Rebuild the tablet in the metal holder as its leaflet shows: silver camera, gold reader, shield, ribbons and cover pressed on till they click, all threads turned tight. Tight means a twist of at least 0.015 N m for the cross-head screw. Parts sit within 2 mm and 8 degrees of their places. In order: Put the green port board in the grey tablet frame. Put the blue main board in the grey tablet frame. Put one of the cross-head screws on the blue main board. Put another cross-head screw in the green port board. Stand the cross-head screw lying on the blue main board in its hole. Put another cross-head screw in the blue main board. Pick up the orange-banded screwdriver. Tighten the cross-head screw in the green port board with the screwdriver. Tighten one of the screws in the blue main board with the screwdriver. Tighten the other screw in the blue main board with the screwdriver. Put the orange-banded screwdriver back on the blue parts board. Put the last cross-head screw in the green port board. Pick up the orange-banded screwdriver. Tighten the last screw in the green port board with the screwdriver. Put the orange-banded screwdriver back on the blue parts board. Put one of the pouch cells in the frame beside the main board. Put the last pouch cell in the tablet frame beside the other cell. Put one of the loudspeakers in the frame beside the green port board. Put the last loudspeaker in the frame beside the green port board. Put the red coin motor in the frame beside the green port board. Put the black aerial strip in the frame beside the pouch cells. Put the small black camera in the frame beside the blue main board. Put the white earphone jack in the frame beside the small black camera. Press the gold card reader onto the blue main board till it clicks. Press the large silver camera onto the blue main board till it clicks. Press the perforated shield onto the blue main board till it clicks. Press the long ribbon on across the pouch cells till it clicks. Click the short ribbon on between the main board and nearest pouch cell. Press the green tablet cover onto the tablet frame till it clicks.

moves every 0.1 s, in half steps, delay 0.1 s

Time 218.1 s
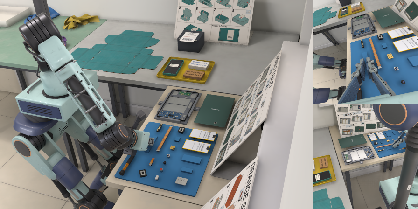C534 R478703489528567568593499462006e414592480

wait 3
R500500500500500500504
hold
R500500500500500500504
R500500500500500500497
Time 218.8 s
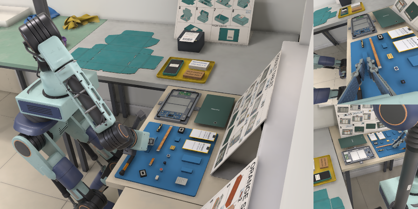C534 R479703490528567568593499463011e414592480

hold
hold
hold
hold
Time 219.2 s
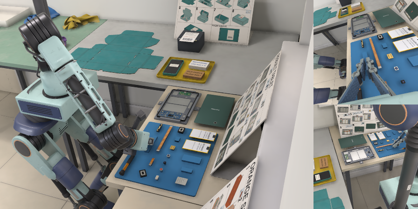C534 R479703490528567568593499463005e414592480

hold
hold
R500502500500498500500
R500504500500496500500
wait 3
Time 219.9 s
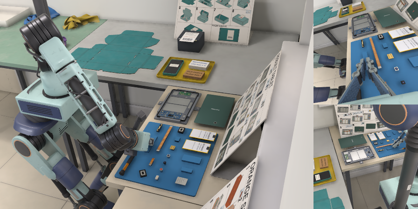C534 R479704490527567569593499464005e414593480

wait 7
R500502500
R500504500
R500506500
R500506500
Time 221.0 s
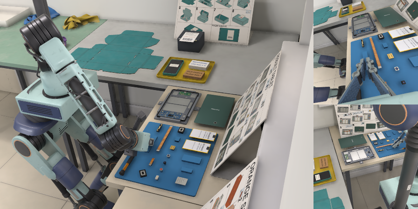C534 R479705490527567569593499464005e414593480

hold
hold
hold
hold
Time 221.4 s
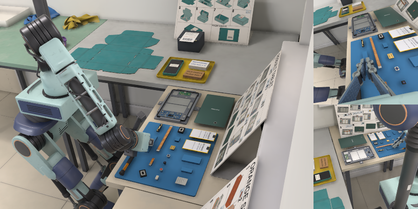C534 R479705490527567569593499464003e414593480

hold
R500502500
hold
hold
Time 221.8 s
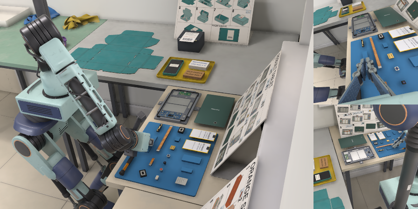C534 R479705490527567569593499464003e414593480

R500500500
hold
R500498500
R502496501
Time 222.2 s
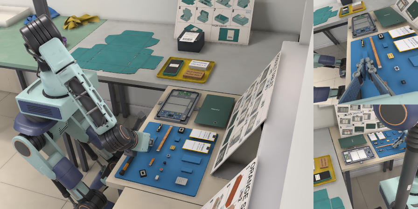C534 R478704489527567569593499464003e414593480

R502494501
R500492500
hold
hold
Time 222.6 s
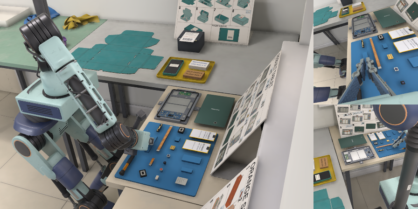C534 R479703490527567569593499464005e414592480

hold
hold
hold
hold
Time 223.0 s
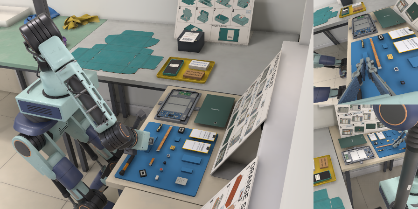C534 R479703490527567569593499464005e414592480

hold
hold
hold
hold
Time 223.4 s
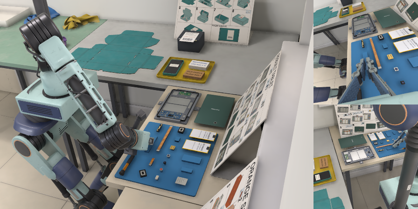C534 R479703490527567569593499464005e414592480

hold
hold
hold
hold
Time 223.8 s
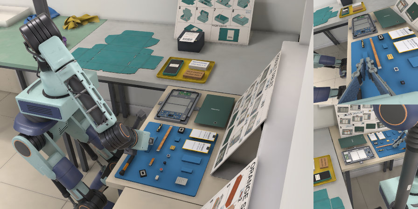C534 R479703490527567569593499464005e414592480

R494500488500500500505
R491500478e504504497
R490502475e502506496
R494504481
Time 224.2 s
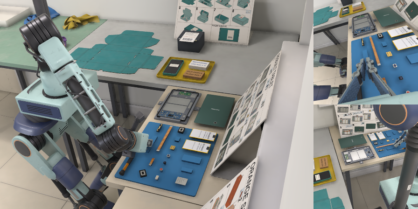C534 R477703486527567569593499464005e414593480

R494502490
R497500496
hold
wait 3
R500500500500500500503
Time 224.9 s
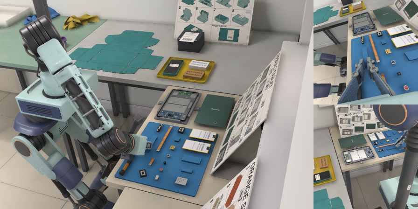C534 R476703485527567569593499464010e414594479

R500500500500500500503
R500500500500500500497
hold
hold
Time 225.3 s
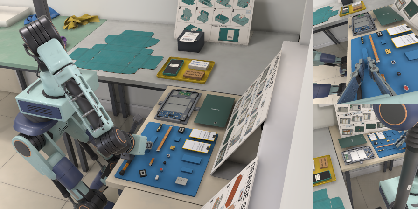C534 R476703485527567569593499464005e414594479

hold
hold
R500502500500504500500
R500504500500508500500
R500502500500508500500
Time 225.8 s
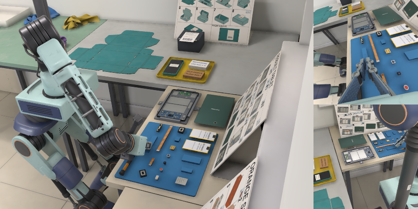C534 R476704484529567568592499461005e413593479

hold
hold
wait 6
R500502500
hold
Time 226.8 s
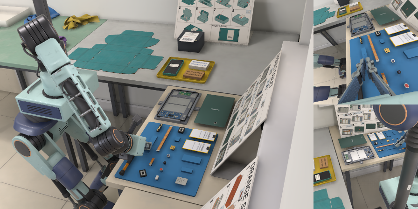C534 R476704485530567568592499460005e413593479

R500502500
R500502500
hold
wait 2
R500502500
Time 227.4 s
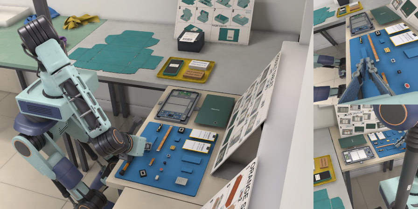C534 R476704484530567568592499460005e413593479

R500504500
hold
hold
hold
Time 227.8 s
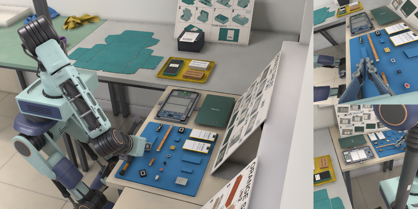C534 R476705484530567568592499460003e413594479

R500500500
hold
R501498503
R501498503
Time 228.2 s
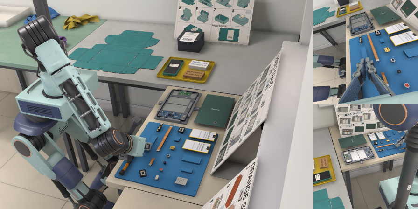C534 R476704484530567567592499460002e413593479

hold
hold
hold
hold
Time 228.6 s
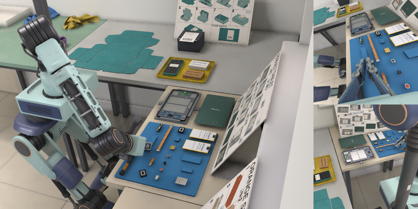C534 R476704485530567568592499460005e413593479

hold
hold
hold
hold
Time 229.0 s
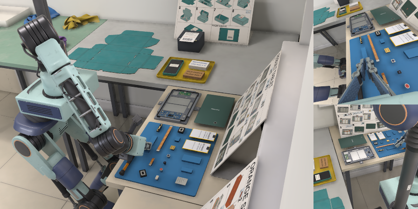C534 R476704485530567568592499460005e413593479

hold
hold
hold
hold
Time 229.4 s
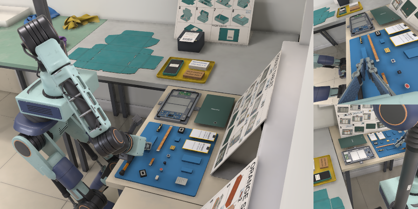C534 R476704485530567568592499460005e413593479

hold
hold
hold
hold
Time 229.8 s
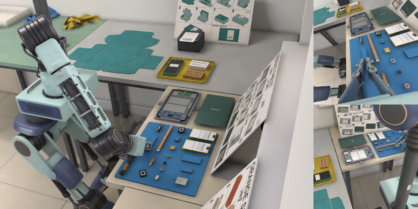C534 R476704485530567568592499460005e413593479

R500500500500500500505
hold
hold
R501500498
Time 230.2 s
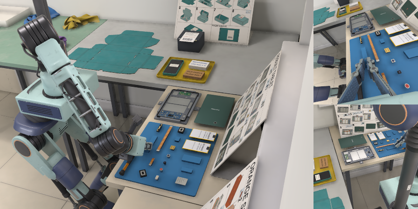C534 R476704485530567568592499460010e413593479

R503500499
R503500499
hold
R500502500
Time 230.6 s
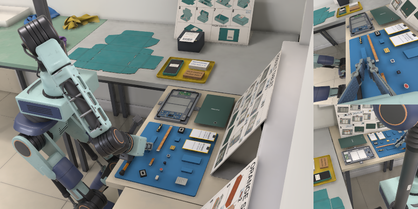C534 R477704484530567568592499460010e413593479

hold
hold
hold
hold
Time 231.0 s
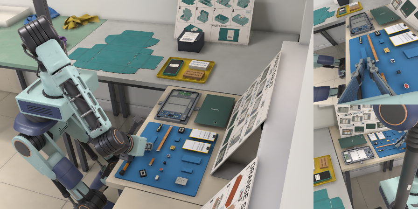C534 R477704484530567568592499460010e413594479

hold
hold
hold
R503500499
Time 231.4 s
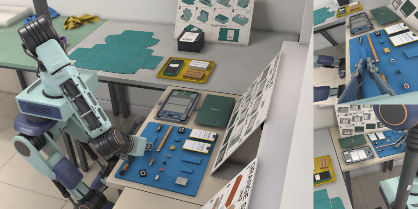C534 R477704484530567568592499460010e413594479

hold
R503498499
R503496499
hold
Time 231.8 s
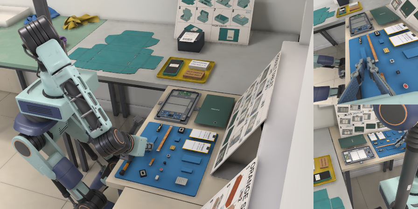C534 R477704484530567568592499460010e413594479

R500498500
hold
hold
hold
